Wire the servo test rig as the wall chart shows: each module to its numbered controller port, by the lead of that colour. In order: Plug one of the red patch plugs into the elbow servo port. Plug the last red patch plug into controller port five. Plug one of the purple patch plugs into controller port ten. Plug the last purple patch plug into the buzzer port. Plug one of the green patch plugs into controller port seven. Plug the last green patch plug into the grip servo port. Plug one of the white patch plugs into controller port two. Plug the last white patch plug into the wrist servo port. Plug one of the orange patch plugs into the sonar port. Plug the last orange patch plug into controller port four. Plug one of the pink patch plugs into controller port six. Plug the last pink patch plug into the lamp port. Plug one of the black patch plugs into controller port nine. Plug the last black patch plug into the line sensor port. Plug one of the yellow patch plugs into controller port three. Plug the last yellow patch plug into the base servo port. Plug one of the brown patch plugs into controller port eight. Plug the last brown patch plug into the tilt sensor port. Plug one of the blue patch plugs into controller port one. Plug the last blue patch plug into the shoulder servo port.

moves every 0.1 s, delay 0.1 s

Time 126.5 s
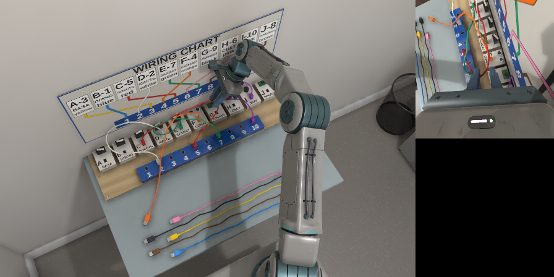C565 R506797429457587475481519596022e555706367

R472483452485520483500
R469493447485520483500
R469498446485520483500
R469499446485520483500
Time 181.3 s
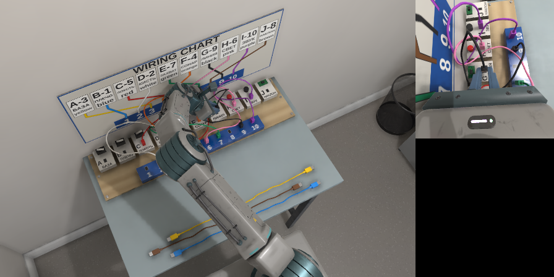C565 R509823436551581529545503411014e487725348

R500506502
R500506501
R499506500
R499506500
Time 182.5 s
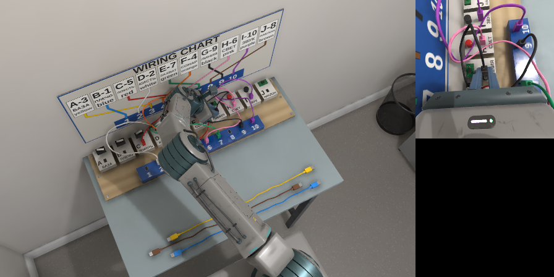C565 R509829437550582528545503411014e487730350

hold
R500504500
R500499500
R500498500
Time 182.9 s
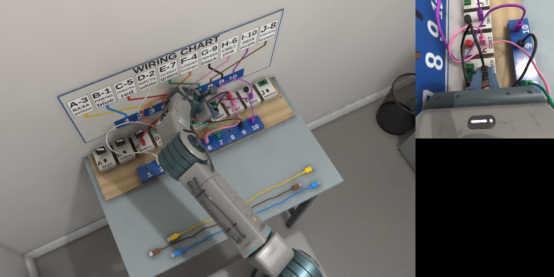C565 R509829437550582528545503411014e487729350

hold
hold
R500498500501500500510
R500498500501500500508
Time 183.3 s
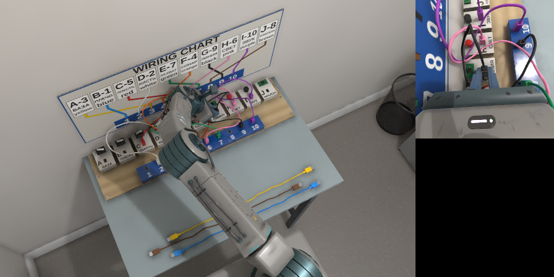C565 R509829437549582528545503411024e488729350

hold
hold
R498497499
R495491496
R490482492
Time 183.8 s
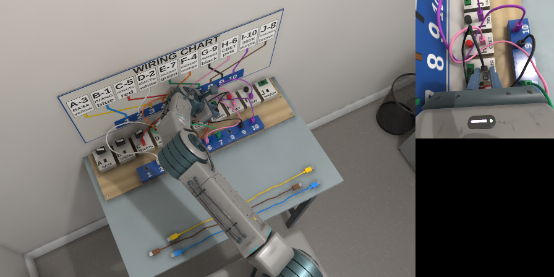C565 R508828437549582528545504411022e487727349

R486474487
R485464484498500503500
R485453484495500509500
R488447483492500514500
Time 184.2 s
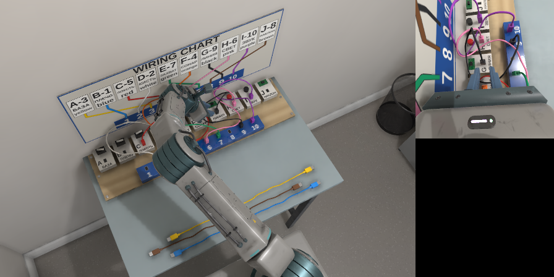C565 R502815431546584527546504411022e488713343

R491447479491500516500
R490457468490500517500
R488473452489500517500
R487487441487500516500
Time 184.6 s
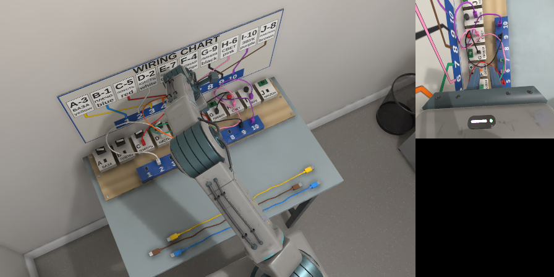C565 R498795420525596516545503411022e502689336

R486496436484500515500
R486500434482501515500
R486500433481502514500
R486499433482502514500
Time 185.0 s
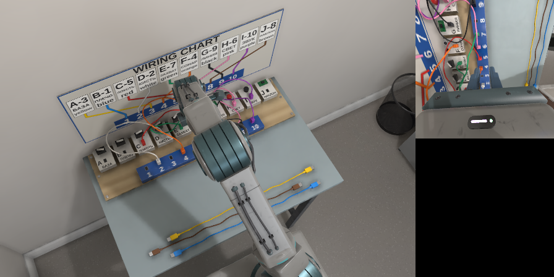C565 R492793392503600494545493411022e512678330

R486499435485503515500
R486501436488503517500
R486503436490503518500
R486508438491503519500
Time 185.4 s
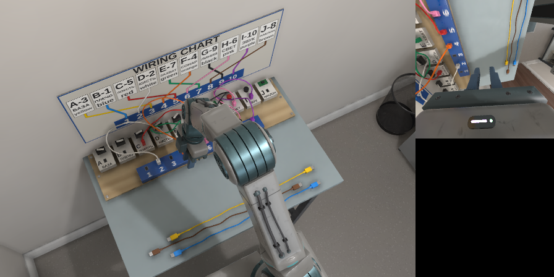C565 R485793365480595475544486412022e522670326

R486516441493503519500
R487526446494502520500
R488534451494502520500
R490541459495502520500
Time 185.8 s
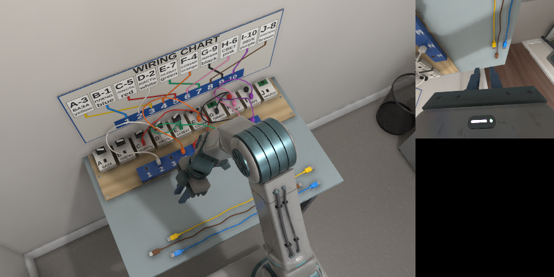C565 R479801340454582467545490411022e529674334

R491546465495501521500e512558570
R493546472496501520500e508570568
R494542482497501518500
R497534491498501512500
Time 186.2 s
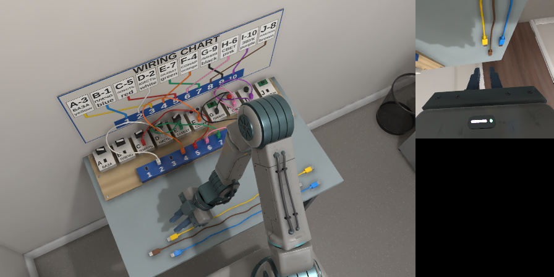C565 R475820327432564463546497411022e533700361

R499526496499500506500
R500516498
R500507500
hold
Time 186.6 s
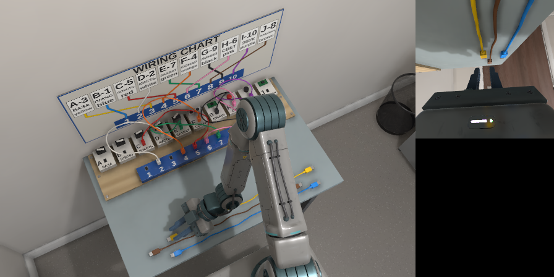C565 R475829325427557463546500411022e533711367

hold
hold
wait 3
R500510500
R500519500
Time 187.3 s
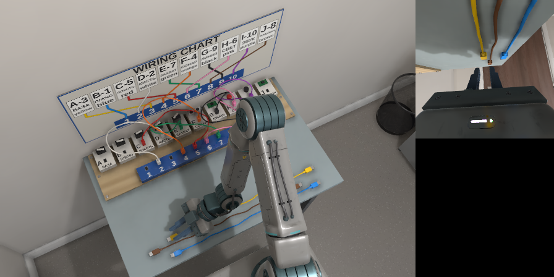C565 R475830325427557463546500411022e532713368

R500520500
R500515499
R501508499
R501503500500500499500
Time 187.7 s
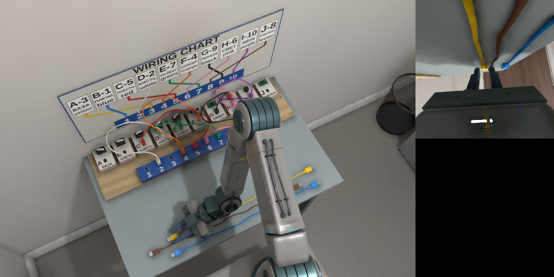C565 R475837325427557463546500411022e531720370

hold
hold
R500500500500500500478
R500499500
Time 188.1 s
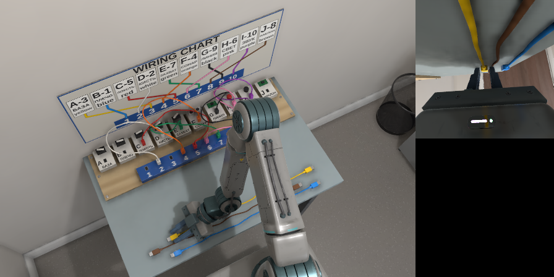C565 R475837325427557462546500411022e531720370

hold
hold
hold
hold
R500489500
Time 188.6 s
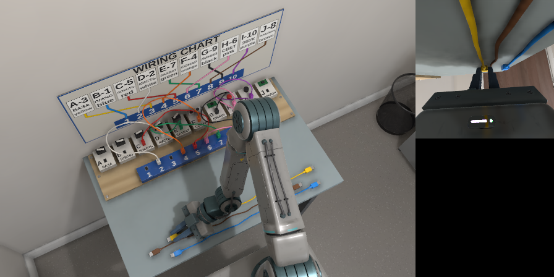C565 R475837325427557462546500411014e531719370

R501477501501499498500
R502466502502495492500
R502459503503490486500
R502454507505487482500
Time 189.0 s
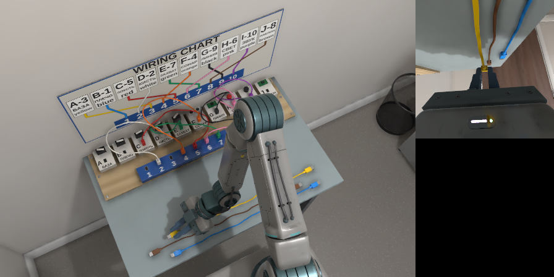C565 R476824326437566459552497414014e529699359

R502452512506485480500
R501450518507485479500
R499450523509486479500
R497454531511487480500
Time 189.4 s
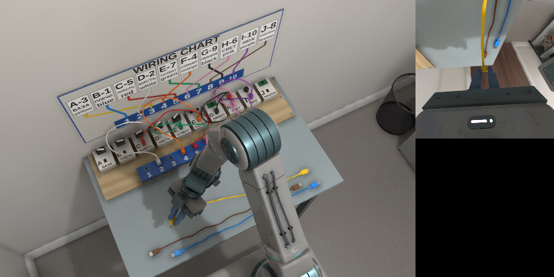C565 R476803333468585457566488426014e520673329

R496459540512489482500
R494469549513491483500
R492478556515493483500
R490487560516496483500
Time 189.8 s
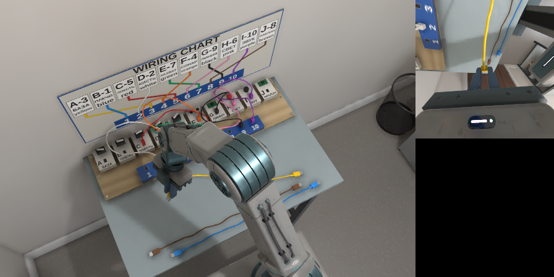C565 R474788352496596472572484433014e514670318

R489494562518499484500
R489500563521507485500
R489505563524515487500
R491519555523516486500
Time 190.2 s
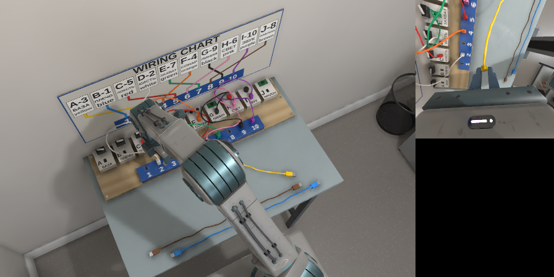C565 R469787378516599499562489422014e500679319

R494534544521513485500
R499547528518509483500
R503553513515505482500
R504552504513503483500
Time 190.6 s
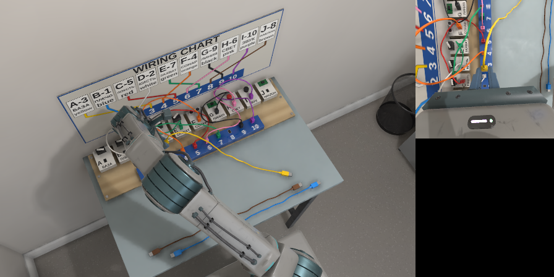C565 R468805391540589520548498412014e480699319

R504546502511502485500
R503536501506502491500
R502526501502501497500
R501514500
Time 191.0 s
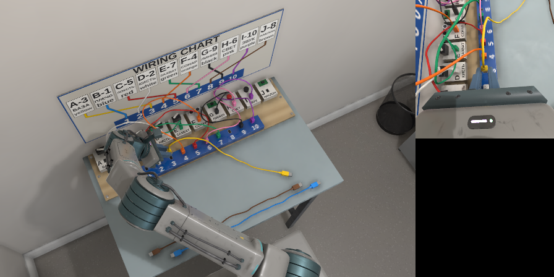C565 R469821392553580527545500411014e469716317

hold
R500500500
hold
hold
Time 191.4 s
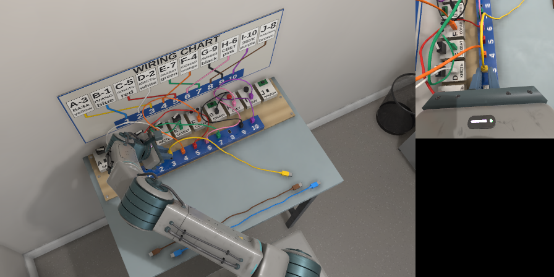C565 R469822392553581527545500411014e469717317

hold
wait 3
R500503500
R500505500499500501500
R500506500
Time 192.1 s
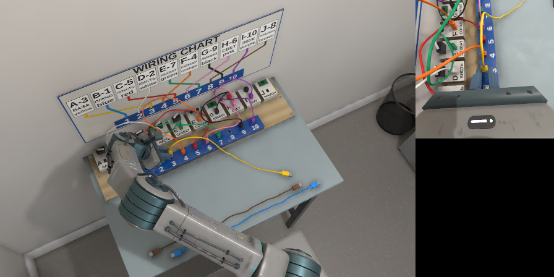C565 R469823392552581527545500411014e469718317

R500506500500500501500
R500506499
R500506500
R500506500
